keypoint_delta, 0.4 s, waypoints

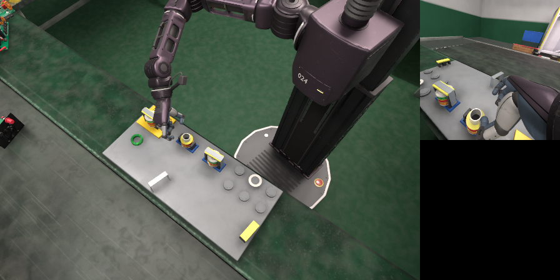R -103 767 456, 49 84 -24, -43 0 -90, 31, tips 13 9 91, 13 69 92, 5 36 62, -8 34 55, -18 33 49. Base. Camera 1617, 0 87 48, 100 0 0

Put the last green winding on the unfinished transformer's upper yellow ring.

R494492501503500504499500496t500500501i500500502m500500500r500500501l500500501 B500500500
